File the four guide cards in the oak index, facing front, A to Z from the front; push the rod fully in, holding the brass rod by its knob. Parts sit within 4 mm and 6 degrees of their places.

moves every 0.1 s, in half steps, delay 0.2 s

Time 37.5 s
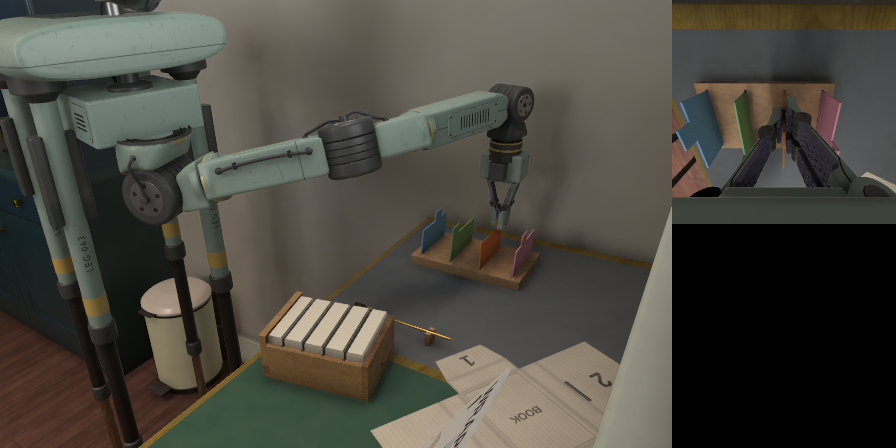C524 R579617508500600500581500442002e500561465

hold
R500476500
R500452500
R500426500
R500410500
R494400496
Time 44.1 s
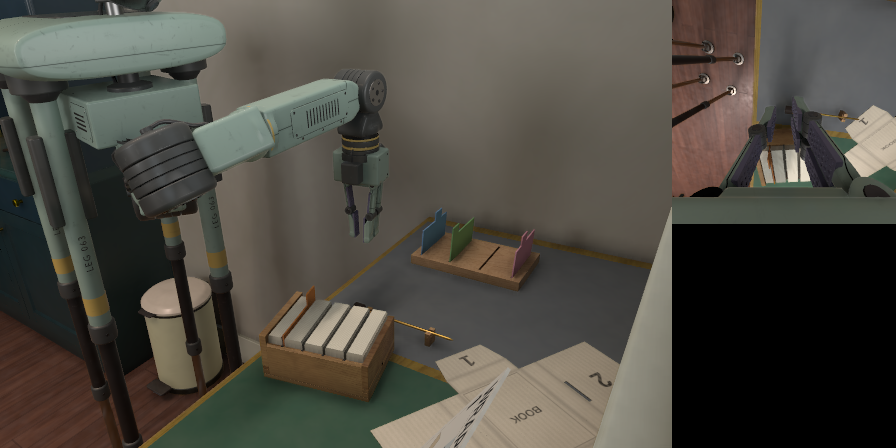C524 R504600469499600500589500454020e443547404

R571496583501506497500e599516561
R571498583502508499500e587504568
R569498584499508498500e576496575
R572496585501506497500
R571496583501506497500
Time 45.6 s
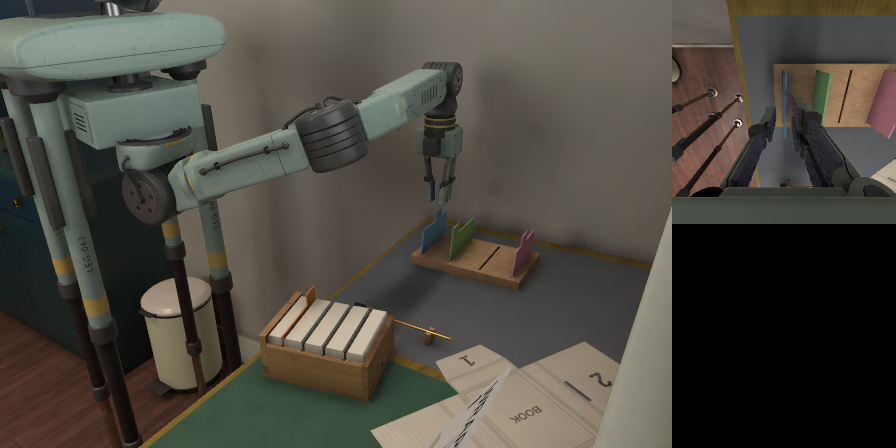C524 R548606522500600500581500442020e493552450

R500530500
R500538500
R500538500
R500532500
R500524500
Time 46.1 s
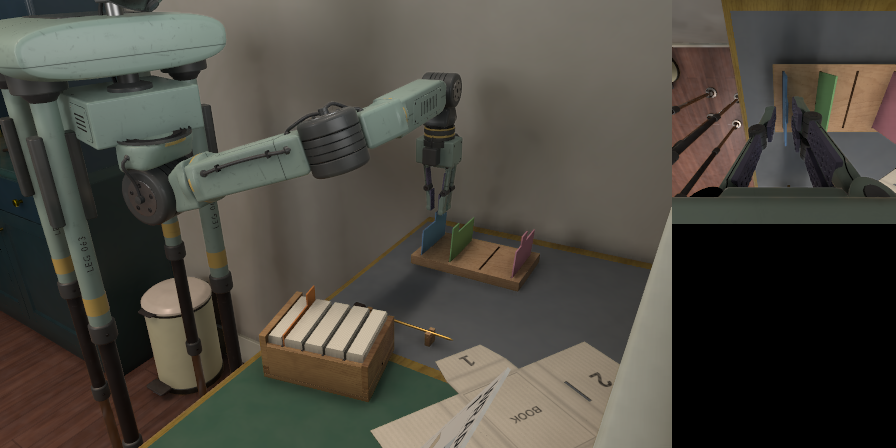C524 R548612522500600500581500442020e493554450

R497512499
hold
R500500500
R501500502500500500480
hold
R500500500
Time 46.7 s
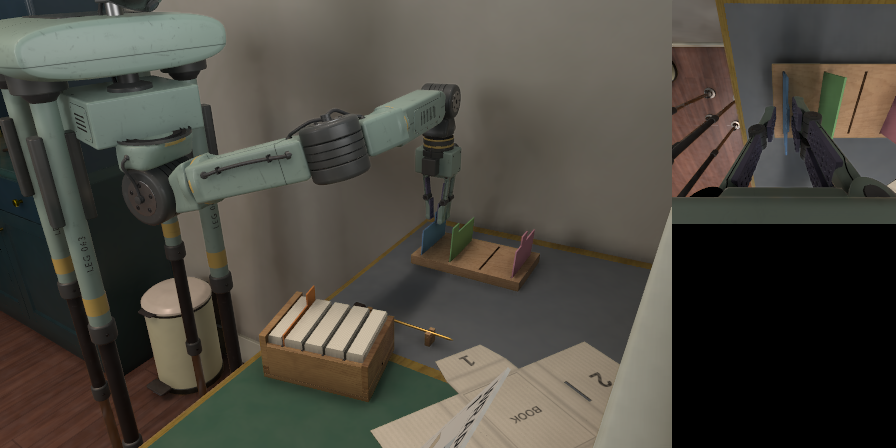C524 R548617521500600500581500442020e494557449

hold
hold
hold
hold
hold
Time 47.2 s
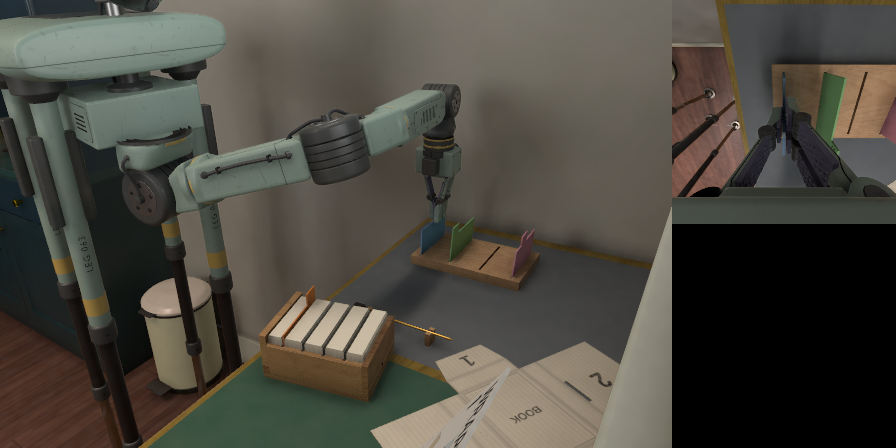C524 R548617521500600500581500442003e494557449

hold
hold
R500478500
R500452500
R500424500
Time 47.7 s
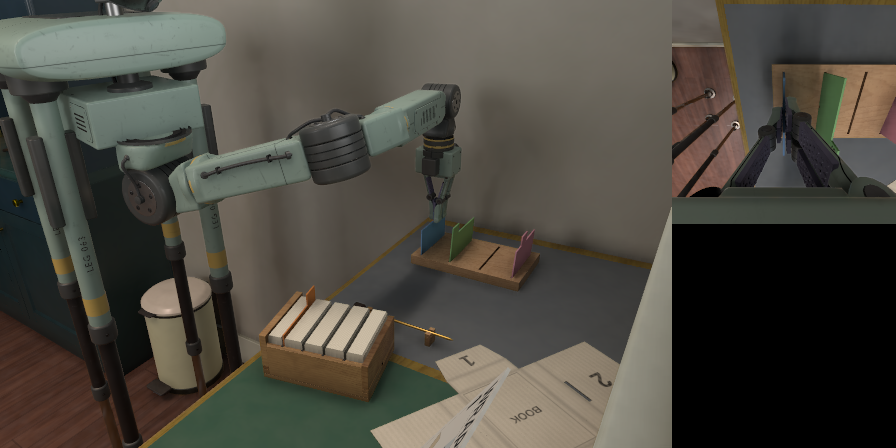C524 R548617521500600500581500442003e494557449

R499408498
R495398493
R486398482500498500500
R468426453500496500500
R450456426501496502500
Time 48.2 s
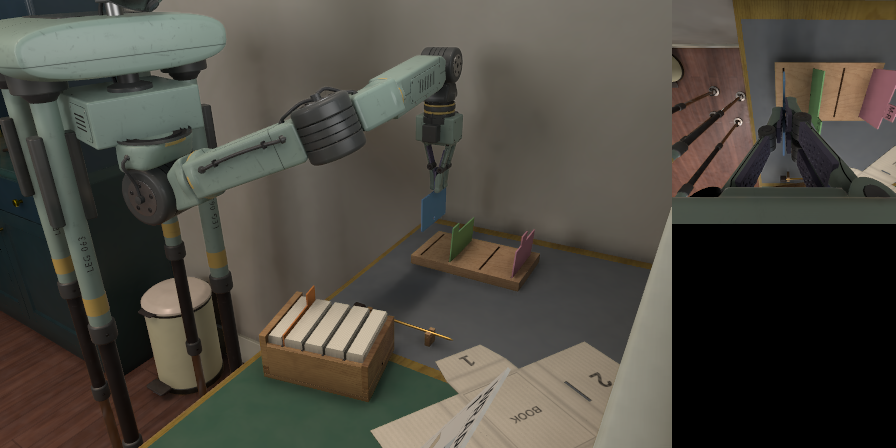C524 R548596521500600500581500442003e491547451

R442482412501494502500
R438494407499492503500
R436498408499494503500
R434498404499494503500
R435498406499494503500
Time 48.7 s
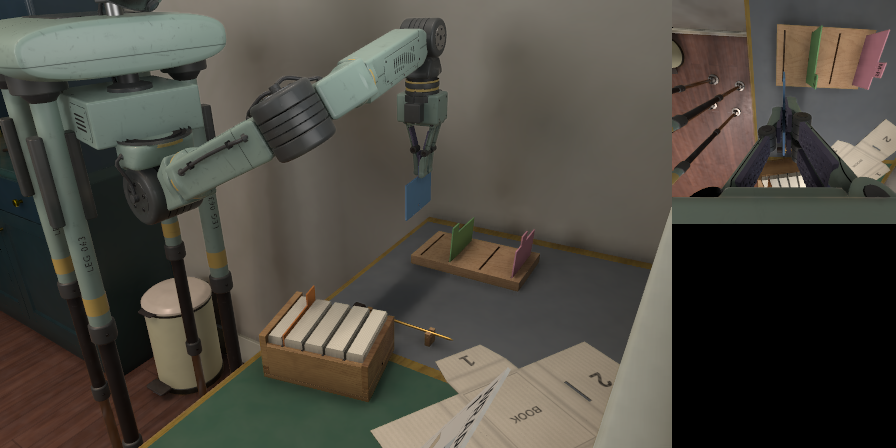C524 R535584502501600500584499446003e478542433

R435498406499494503500
R436498408499494503500
R435498406501492502500
R436496408501492502500
R435498406499494503500
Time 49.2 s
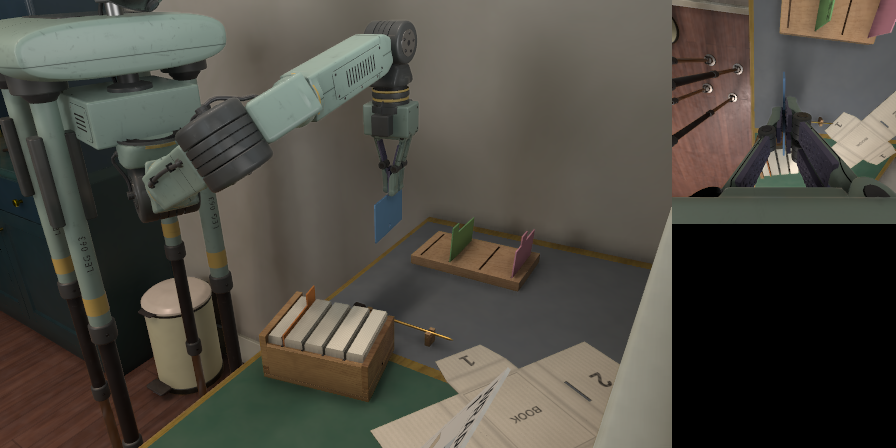C524 R517583477501600500587499451003e457544412

R436498408498494501500e403516460
R435498406498494501500e391506467
R436496408501494502500e388496479
R436500408501494502500e386498486
R442516418498494501500e396500495
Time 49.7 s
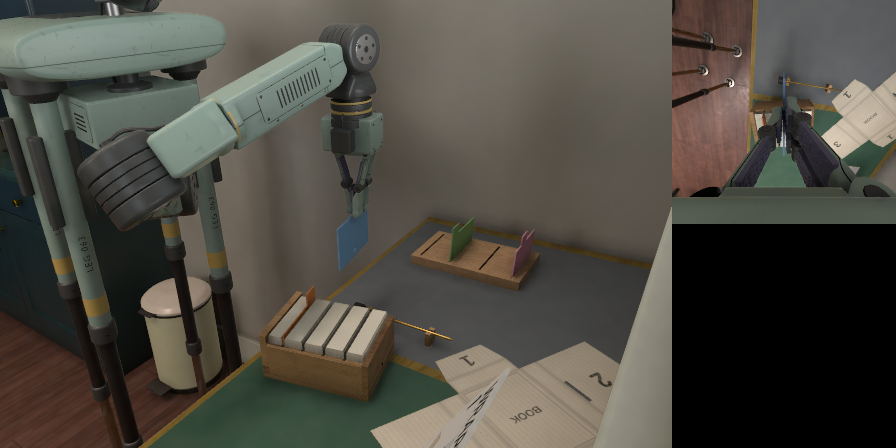C524 R501582454501600500590499456003e431549400

R455534432498494501500e411504500
R471544456
R488540481
R498522496
R500508500
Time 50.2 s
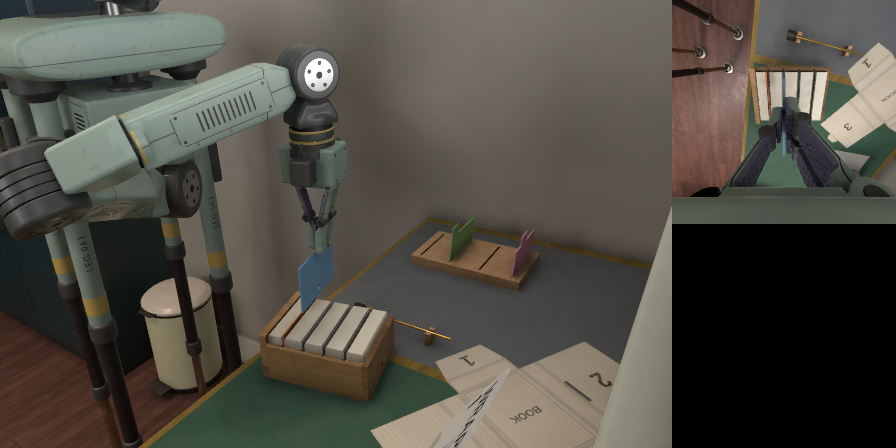C524 R486588432500600500592500461003e405551398

hold
hold
R500518500
R500534500
R500534500
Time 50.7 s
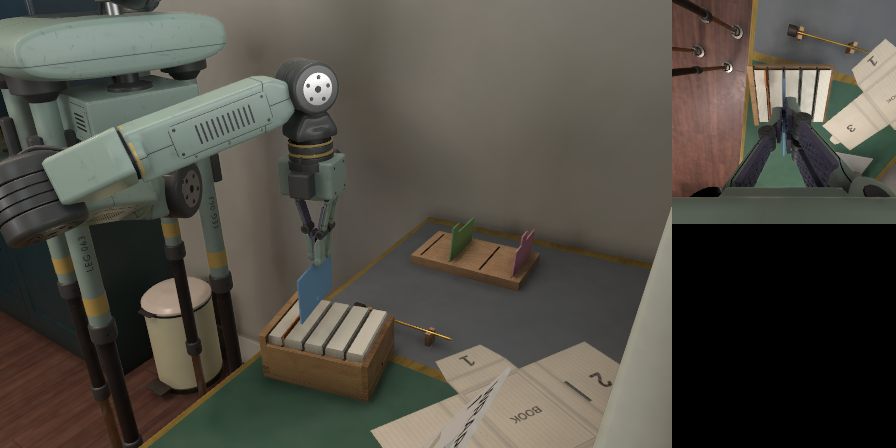C524 R486591431500600500592500461003e405552397

R500526500
R500524500
R500526500
R500532500
R500540500
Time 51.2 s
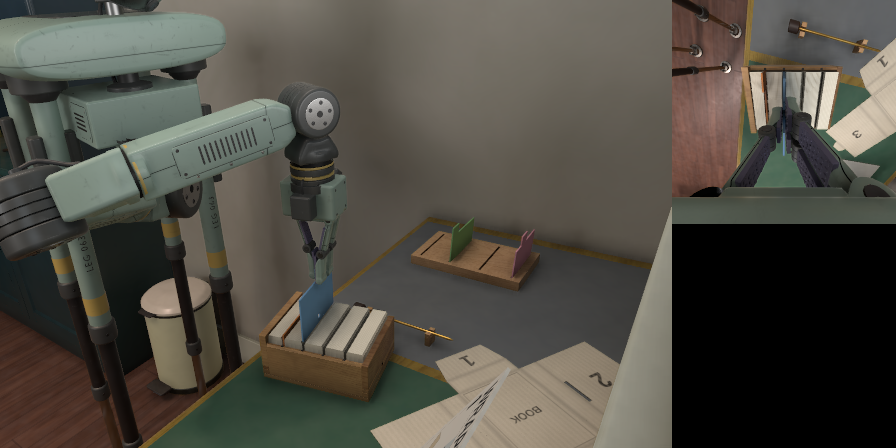C524 R486599431500600500592500461003e404556396

R498550501
R500552500
R500546500
R500536500
R500520500
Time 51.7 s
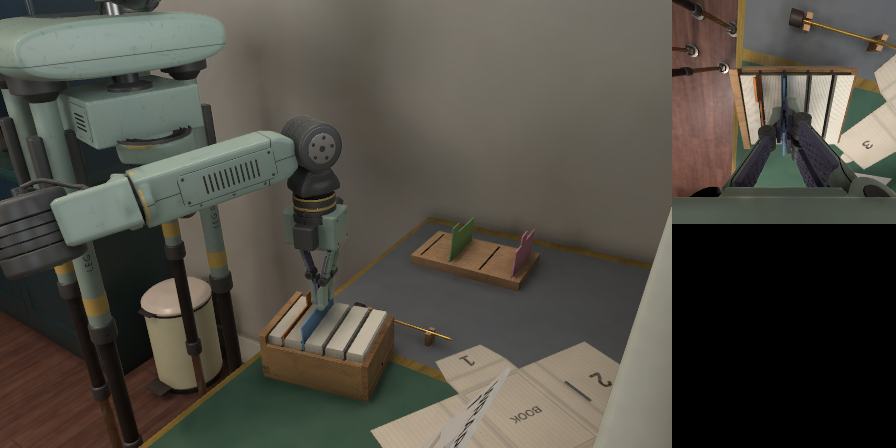C524 R485612431500600500592500461003e404562395

R500508500500500500514
hold
hold
hold
hold
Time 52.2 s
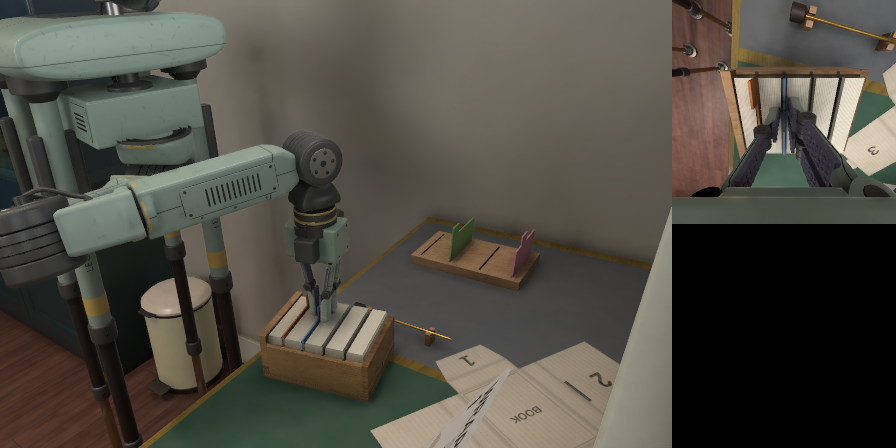C524 R485616431500600500592500461015e404564394

hold
hold
hold
R500472500
R503442503
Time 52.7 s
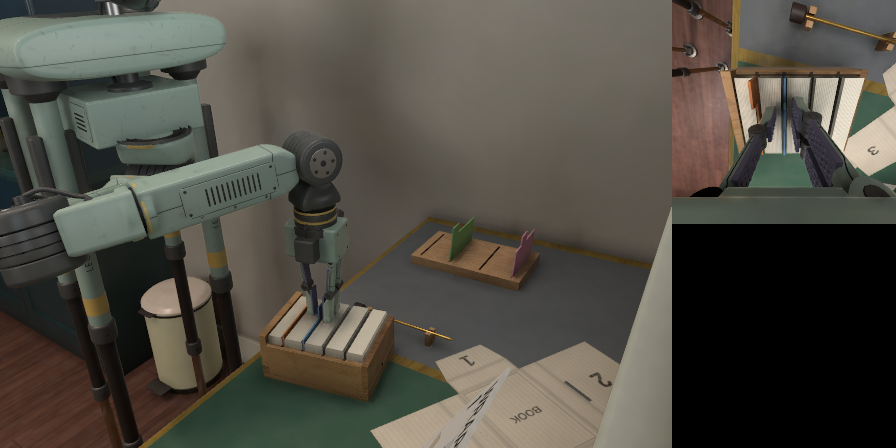C524 R485616431500600500592500461020e404564394

R526434515500502500500
R553444530500504500500
R576466542500504500500
R587488548500506500500
R593496552500506500500
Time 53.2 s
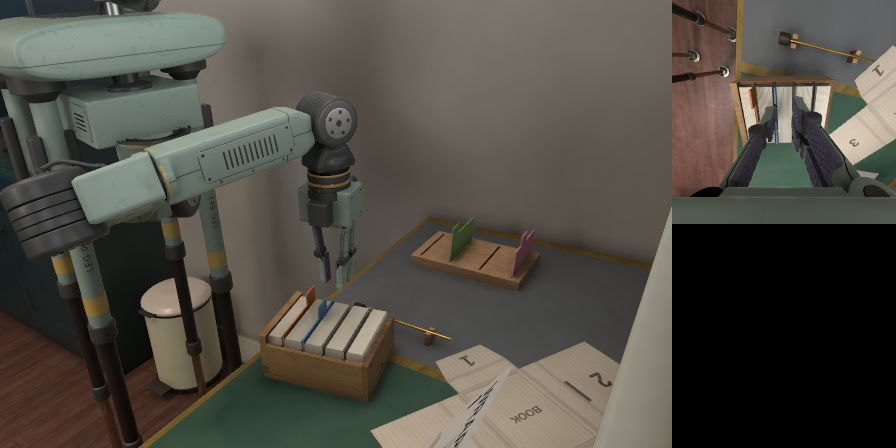C524 R493602436500600500591500459020e411556396

R593498552500506500500
R594498554499506498500
R594496554499506498500
R593496552499506498500
R593498552501506497500
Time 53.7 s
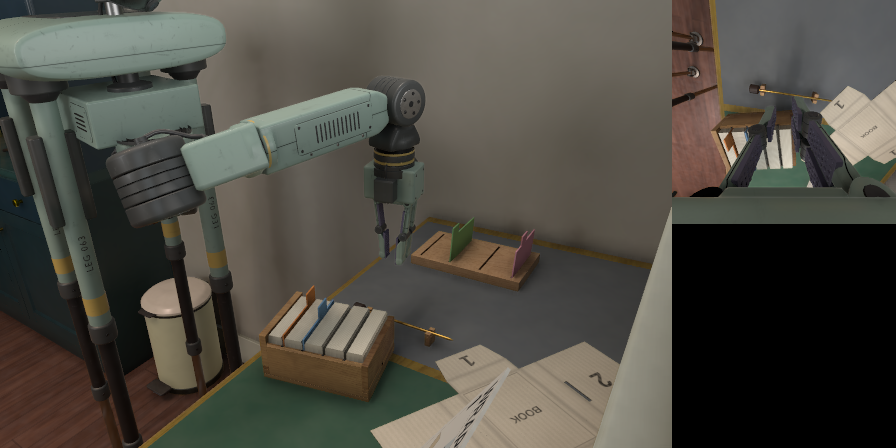C524 R519601450499600500589501454020e440550402

R593498552501506497500
R595498552499506498500
R593498552499506498500
R593498552499506498500
R595498552499506498500
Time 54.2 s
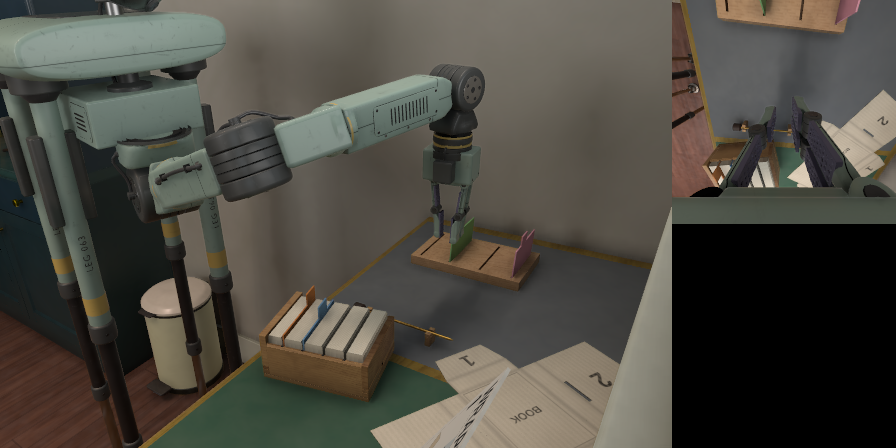C524 R542600463499600500586501450020e466549416

R595498552501506497500
R596498554501506497500
R595502552499506498500
R586516547498506496500
R575530540498506496500
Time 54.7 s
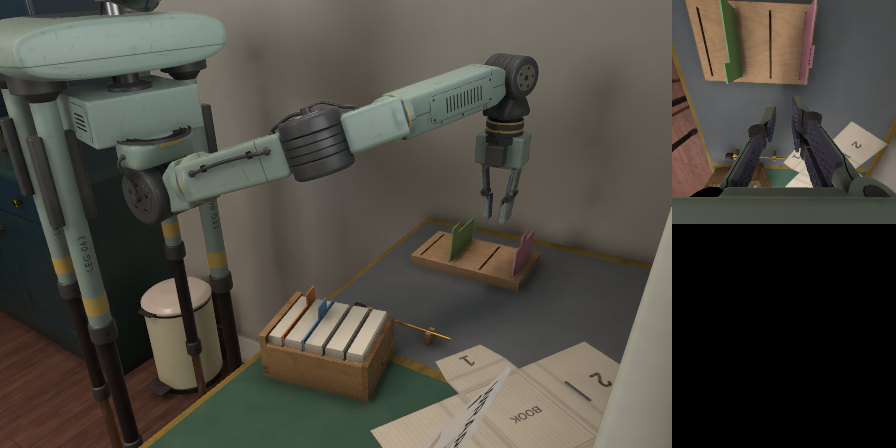C524 R570598479499600501583501445020e487552439

R549538525
R523536508
R508522499
R502508499
hold
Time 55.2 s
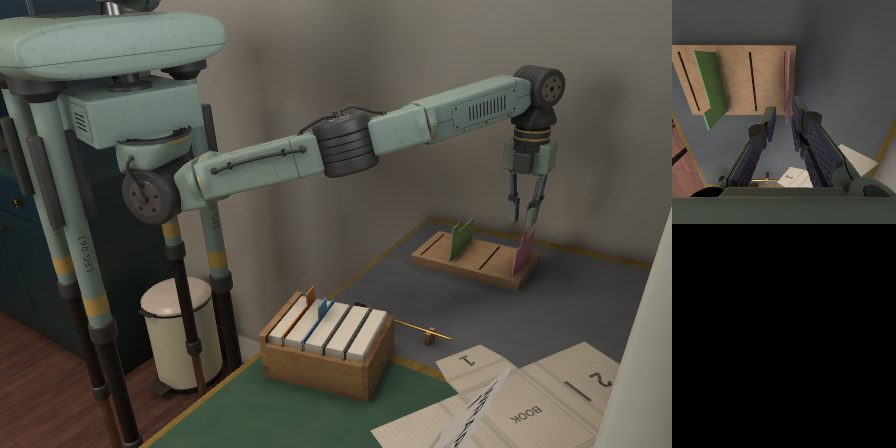C524 R583606487500600500581500442020e498558460

hold
R501514497
R502530499
R502538499
R500538500
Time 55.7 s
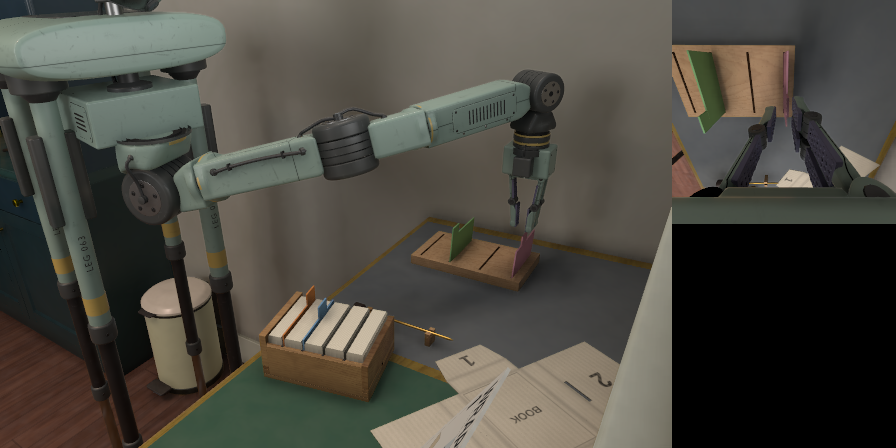C524 R584607487500600500581500442020e498559459

R500530500
R500524500500502500500
R500514500
hold
hold
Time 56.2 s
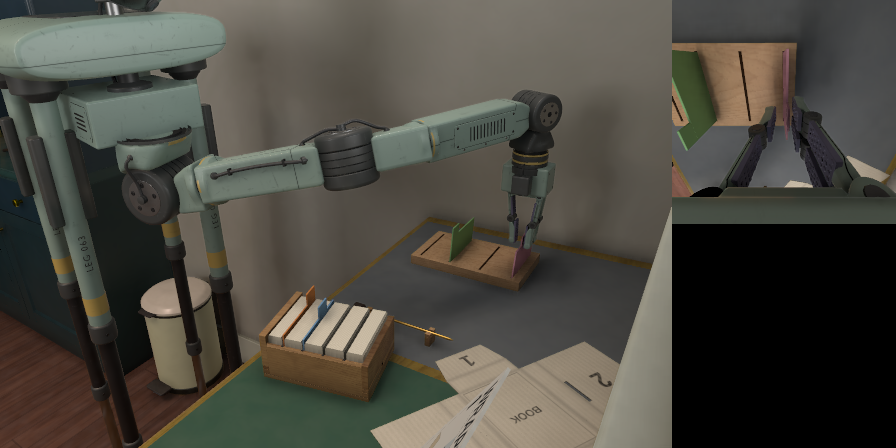C524 R584617487500600500581500441020e499563457

R500500500500500500480
hold
hold
hold
hold
hold
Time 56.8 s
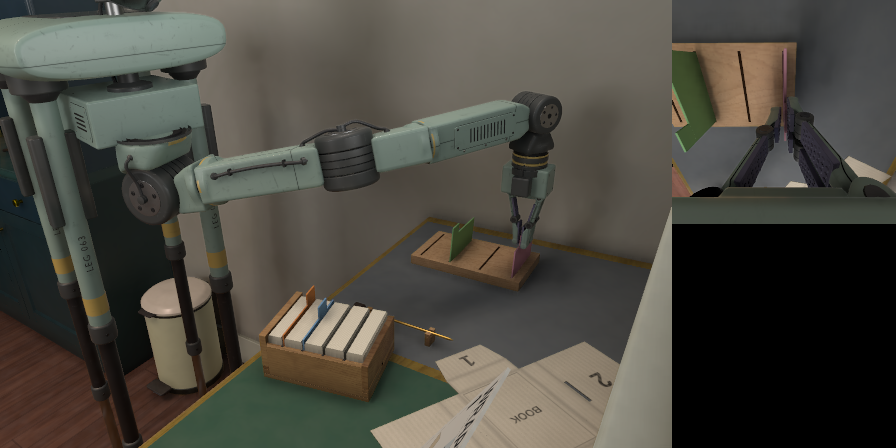C524 R584617487500600500581500441003e499563457

hold
hold
hold
hold
R500478500
R500452500
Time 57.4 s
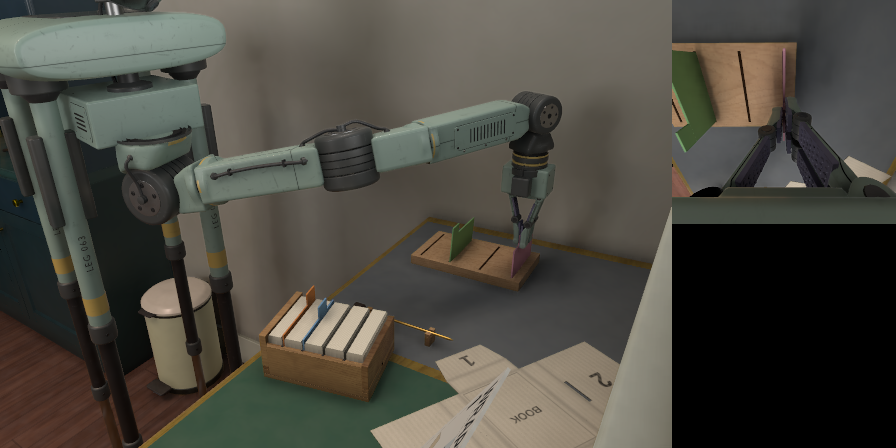C524 R584617487500600500581500441003e499563457

R500430500
R500416500
R497402497
R487400490500498500500
R461422473500496500500
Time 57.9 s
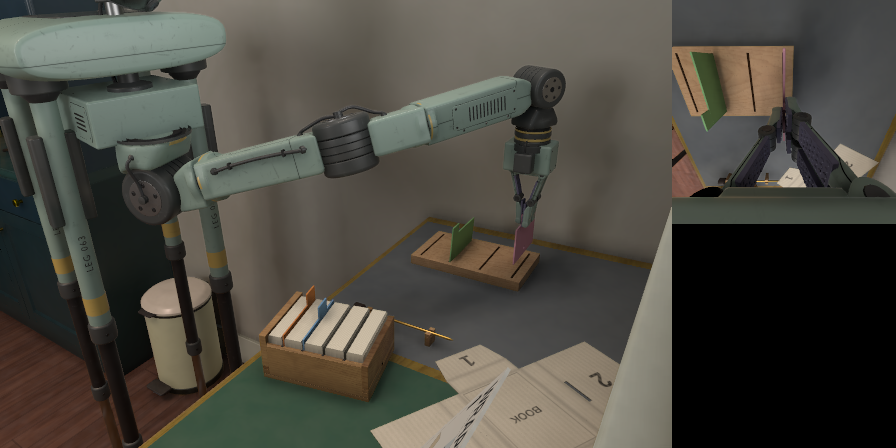C524 R584603487500600500581500441003e498557461

R435450453500496500500
R419474440501496502500
R412490439501494502500
R410498440501494502500
R411498437502494504500
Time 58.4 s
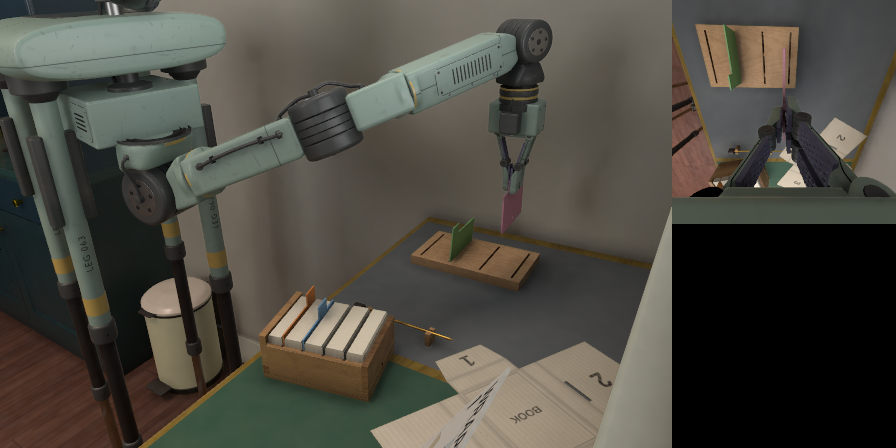C524 R571585478501600500583499444003e489546447

R411498437502494504500
R410498435501494502500
R412498439501494502500
R409496436499494503500
R412496439499494503500
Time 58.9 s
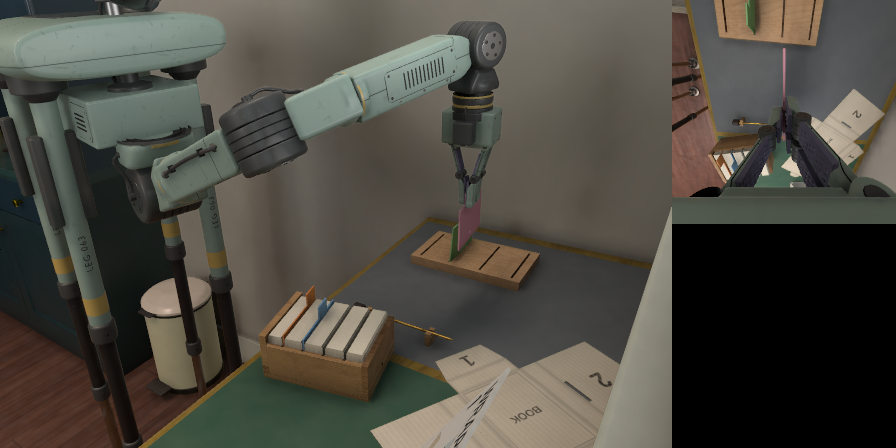C524 R548584461501600500586499449003e468543422

R411498437501494502500
R409498436501494502500
R409498438501494502500
R412498439501494502500
R413498436501494502500
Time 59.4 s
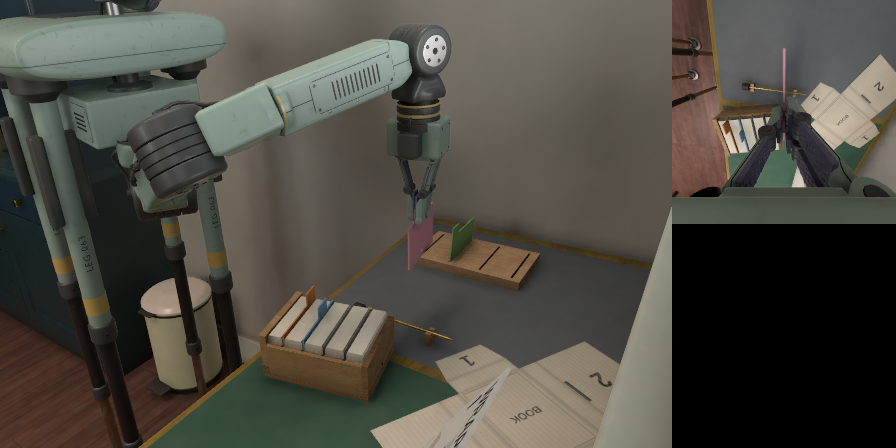C524 R523582444501600499589499454003e444543406

R410498435501494502500
R413500441501494502500
R424518447501494502500
R436538455501496502500e422518493
R463544474e443496504
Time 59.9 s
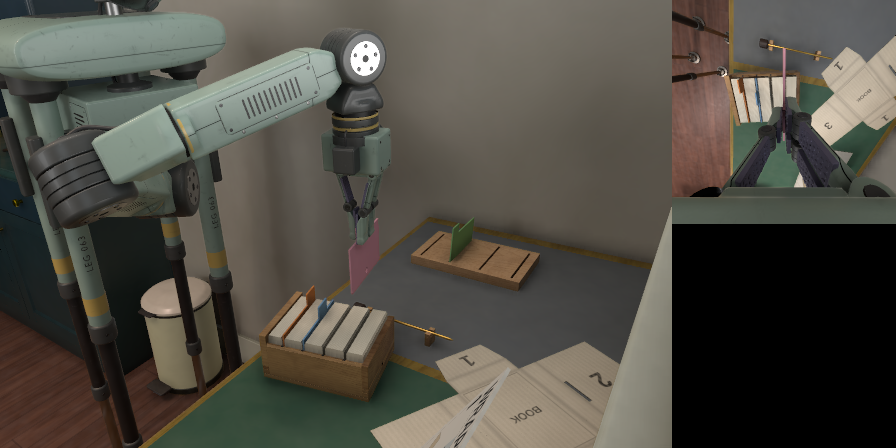C524 R500582428501600500591499459003e418548398

R485538491498498501500e472494505
R497522499
R500506500500500500500
R500500500
hold
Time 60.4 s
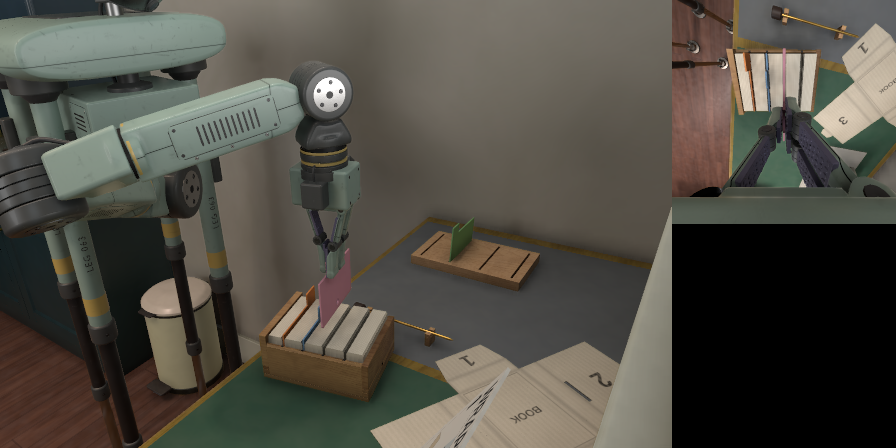C524 R490591421500600500592500461003e405550398

R500504500
R499518498
R499530498
R500532500
R500526500
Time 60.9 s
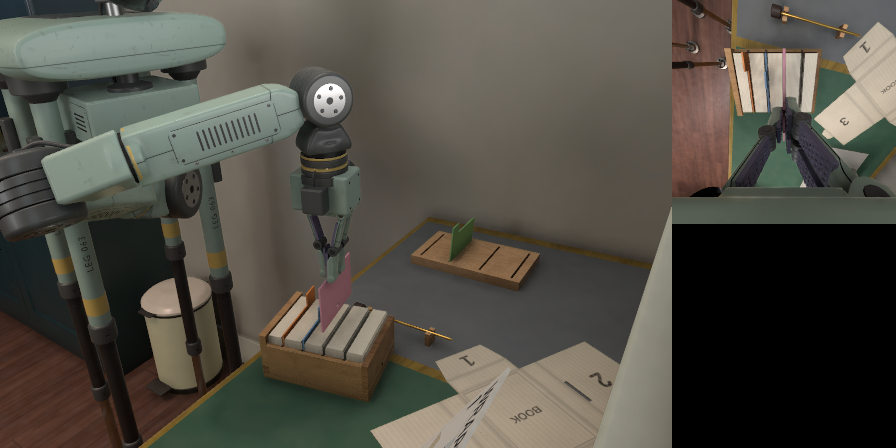C524 R490593421500600500592500461003e405551398

R500522500
R500526500
R500534500
R500542500
R500548500
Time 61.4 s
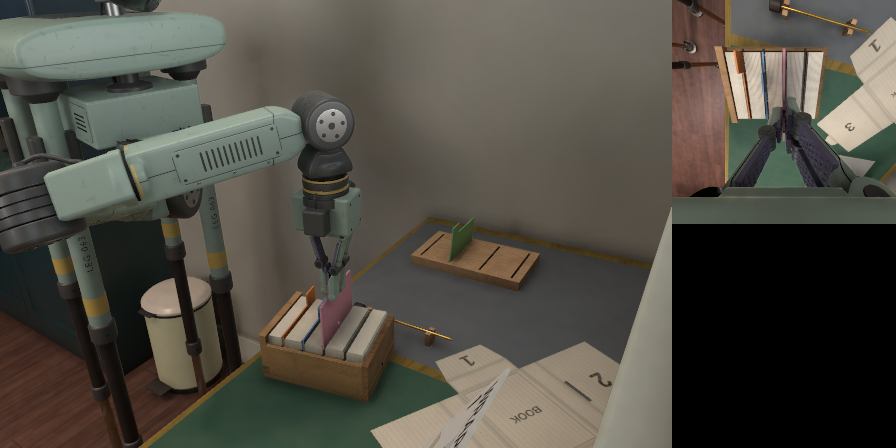C524 R490601421500600500592500461003e405555397

R500550500
R500546500
R500536500
R500522500
R500508500500500500514
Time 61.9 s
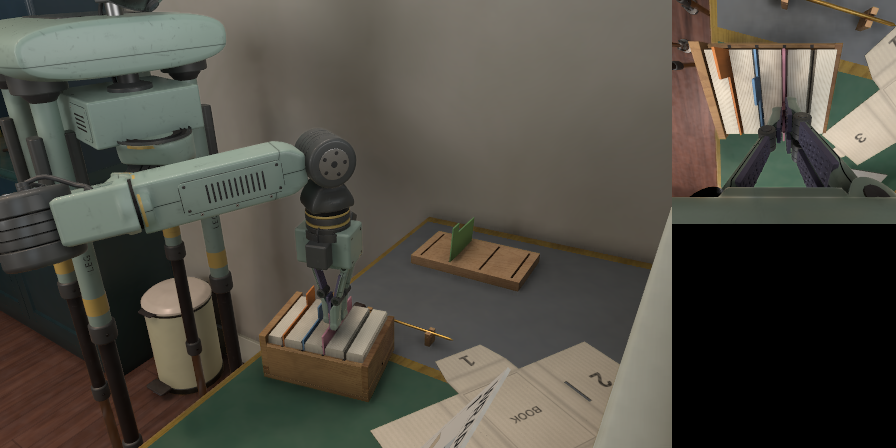C524 R490614421500600500592500461003e404560395

R500502500
hold
hold
hold
hold
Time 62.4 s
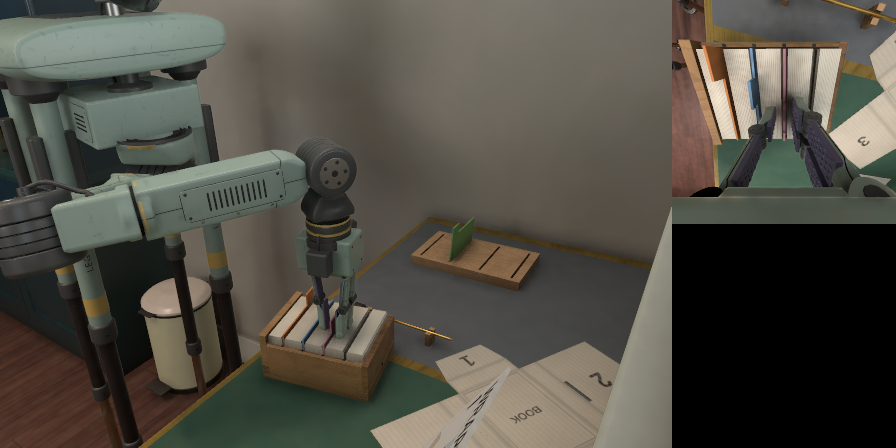C524 R490616421500600500592500461020e404562395

R500470500
R503442503
R519432525
R537444547500504500500
R554464568500506500500
R563486580500506500500
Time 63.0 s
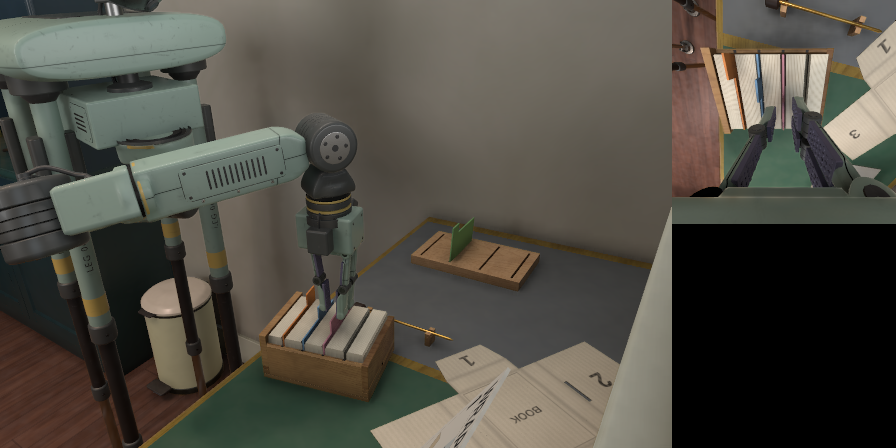C524 R492606423500600500592500461020e407557396

R567496585500506500500
R567498585502508499500
R565496584502508499500
R567496583500506500500
R566496581500506500500e599512530
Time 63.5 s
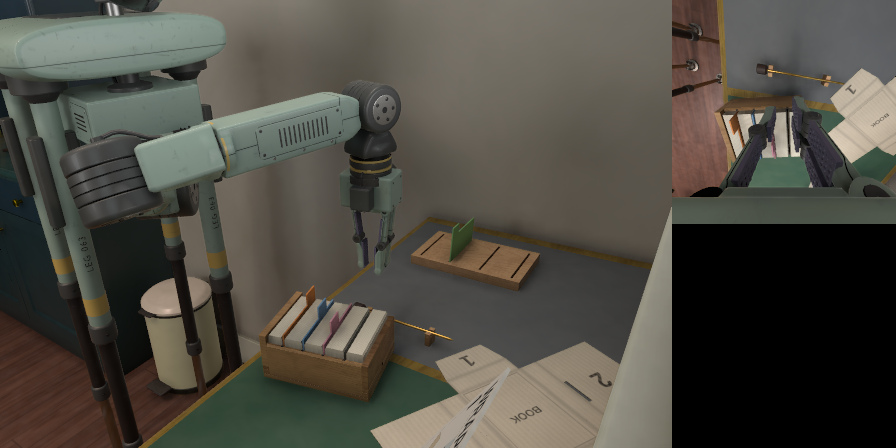C524 R509601444500600500589500455020e430548400

R565496584501508497500e599520535
R565498584501508497500e590504545
R565496584499506498500
R567494585499506498500
R567496583502506499500
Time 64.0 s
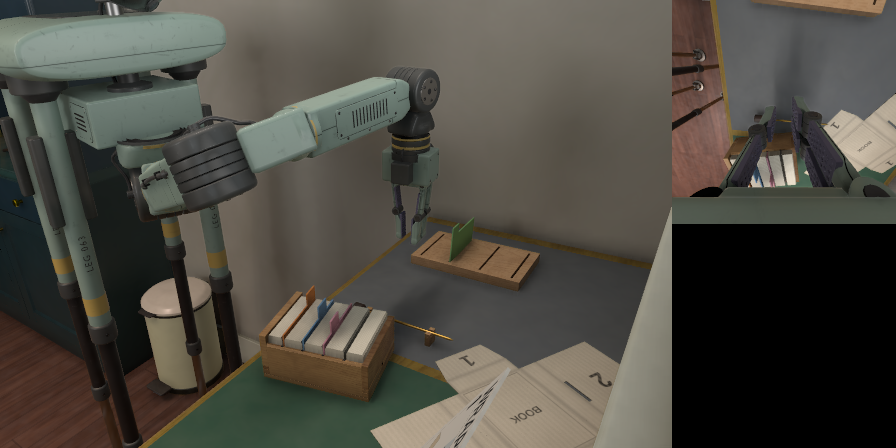C524 R527600467499600500586500449020e457548411

R567496585502506499500
R566500581499508498500
R562512576499508498500
R552526563501504497500
R535536542501502497500
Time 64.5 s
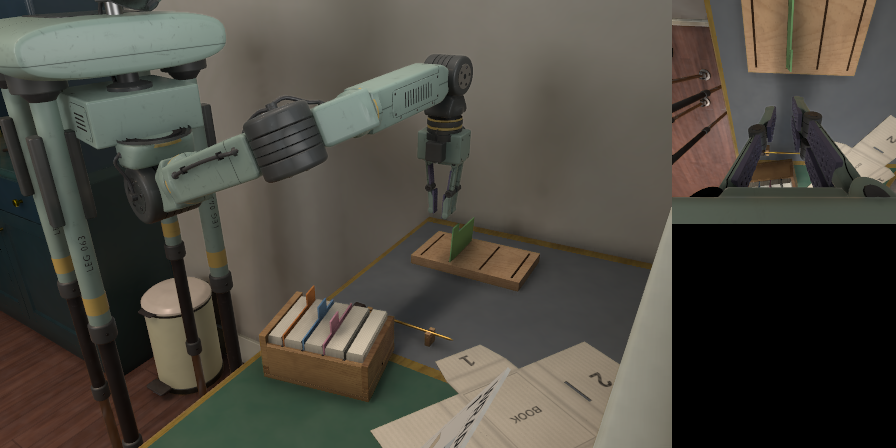C524 R545599491499600500583501444020e479547430

R516534517
R505522502
hold
hold
hold
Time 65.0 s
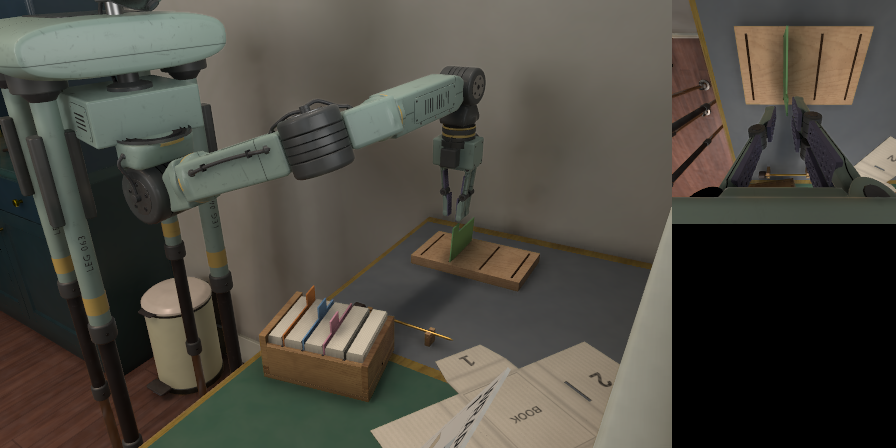C524 R553606500500600500581500442020e487551439

R499522498
R497546499
R497552499
R500542500
R500522500
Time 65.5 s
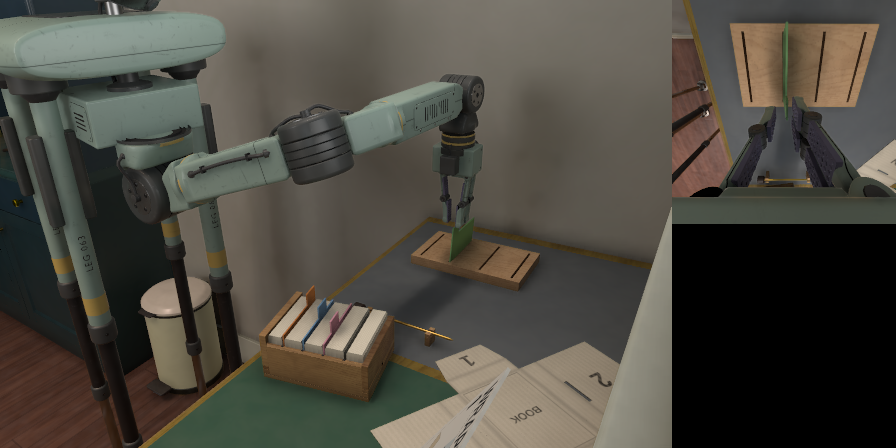C524 R553611500500600500581500442020e487553438

R500508500
hold
R500500500500500500480
hold
hold
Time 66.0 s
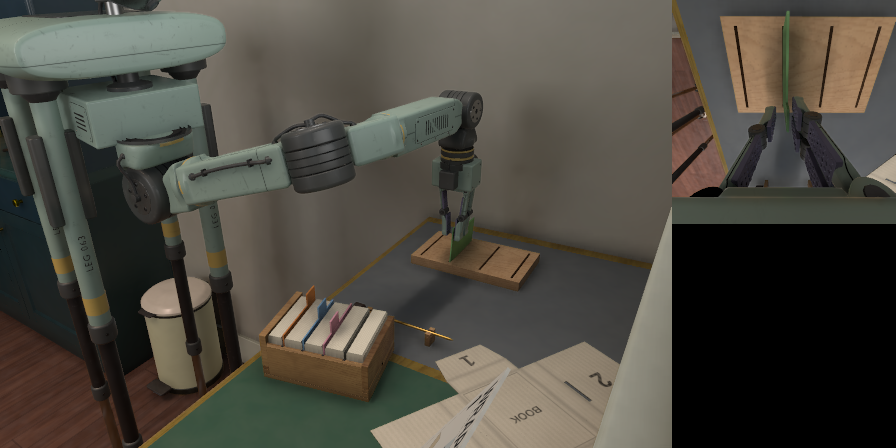C524 R553617500500600500581500442020e488556437

hold
hold
hold
hold
hold
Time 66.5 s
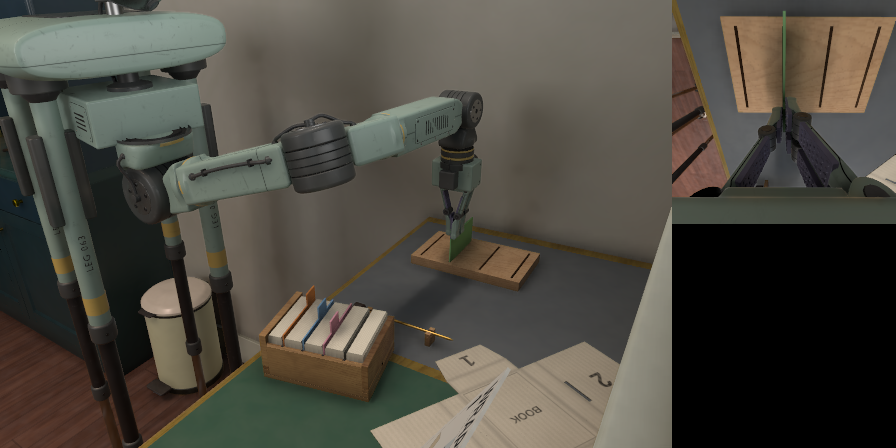C524 R553617500500600500581500442003e488556437

R500496500
R500478500
R500454500
R500430500
R500414500
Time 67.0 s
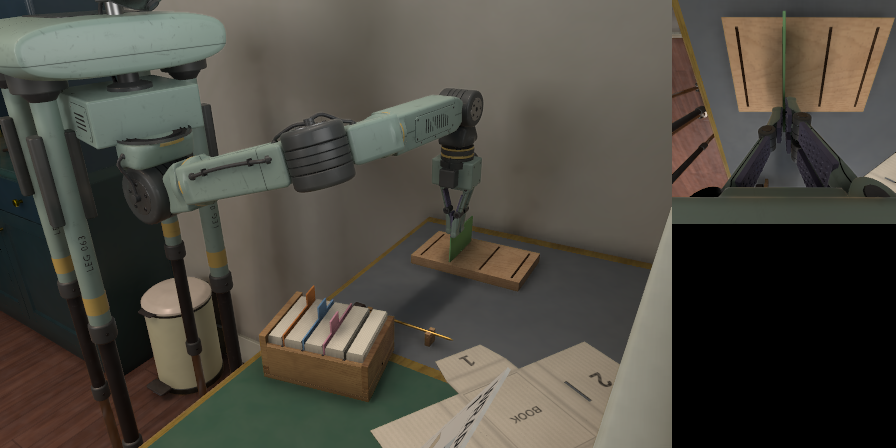C524 R553616500500600500581500442002e488555437

R500404500
R498408501
R500428500
R500452500
R500478500
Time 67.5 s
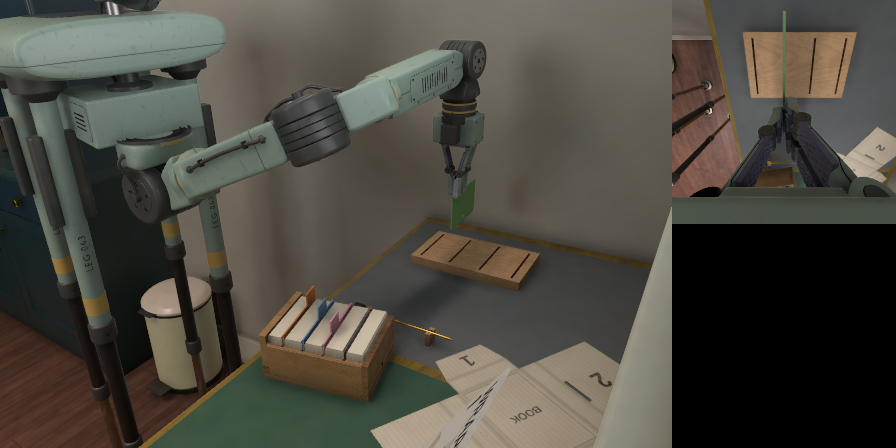C524 R553592500500600500581500442002e485545441

hold
hold
hold
hold
R500500500 B500499500
B501496500
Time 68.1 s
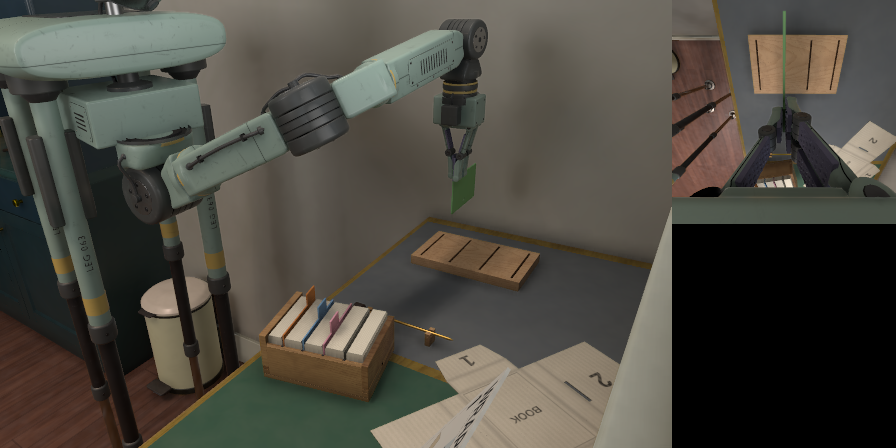C524 R553585500500600500581500442002e485542443

B503492500
B504488500
B505483500
B507479500
B508476500
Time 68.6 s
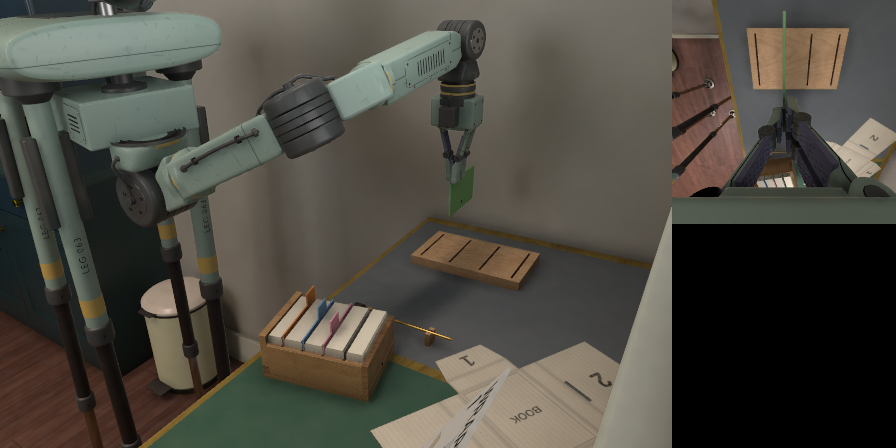C524 R551586496500600500581500442002e483542440

B509473500
B510470500
B512467500
B512465500
B513462500
